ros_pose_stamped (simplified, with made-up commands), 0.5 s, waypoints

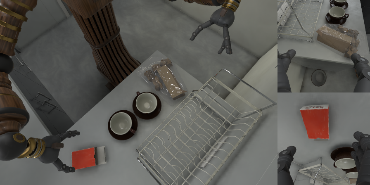R 527 -589 141, 25 18 -95, -83 55 -11, 120, tips 0 -70 145, 23 69 147, 0 68 147, -23 68 146. L 620 144 216, 12 -76 -64, -99 -9 -7, 119, tips 0 69 145, 23 -98 133, 0 -68 147, -23 -103 129. Camera 756 -363 781, -31 21 -93, 70 71 -7
right_pose: {position: {x: 0.5268, y: -0.5889, z: 0.1409}, orientation: {x: -0.472, y: 0.868, z: 0.019, w: 0.152}}
right_gripper: {position: 0.1203}
right_thumb: {thumb_x: 0.0000, thumb_y: -0.0696, thumb_z: 0.1448}
right_index: {index_x: 0.0230, index_y: 0.0685, index_z: 0.1466}
right_middle: {middle_x: 0.0000, middle_y: 0.0683, middle_z: 0.1469}
right_ring: {ring_x: -0.0230, ring_y: 0.0681, ring_z: 0.1465}
left_pose: {position: {x: 0.6196, y: 0.1439, z: 0.2161}, orientation: {x: 0.659, y: -0.621, z: 0.335, w: 0.262}}
left_gripper: {position: 0.1187}
left_thumb: {thumb_x: 0.0000, thumb_y: 0.0688, thumb_z: 0.1448}
left_index: {index_x: 0.0230, index_y: -0.0982, index_z: 0.1330}
left_middle: {middle_x: 0.0000, middle_y: -0.0676, middle_z: 0.1468}
left_ring: {ring_x: -0.0230, ring_y: -0.1027, ring_z: 0.1291}

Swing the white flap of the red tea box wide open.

right_pose: {position: {x: 0.5150, y: -0.5798, z: 0.1518}, orientation: {x: -0.473, y: 0.868, z: 0.022, w: 0.153}}
right_gripper: {position: 0.1214}
right_thumb: {thumb_x: 0.0000, thumb_y: -0.0707, thumb_z: 0.1447}
right_index: {index_x: 0.0230, index_y: 0.0681, index_z: 0.1470}
right_middle: {middle_x: 0.0000, middle_y: 0.0685, middle_z: 0.1469}
right_ring: {ring_x: -0.0230, ring_y: 0.0682, ring_z: 0.1468}
left_pose: {position: {x: 0.6190, y: 0.1440, z: 0.2162}, orientation: {x: 0.660, y: -0.620, z: 0.335, w: 0.261}}
left_gripper: {position: 0.1188}
left_thumb: {thumb_x: 0.0000, thumb_y: 0.0688, thumb_z: 0.1454}
left_index: {index_x: 0.0230, index_y: -0.1017, index_z: 0.1296}
left_middle: {middle_x: 0.0000, middle_y: -0.0677, middle_z: 0.1467}
left_ring: {ring_x: -0.0230, ring_y: -0.1023, ring_z: 0.1296}
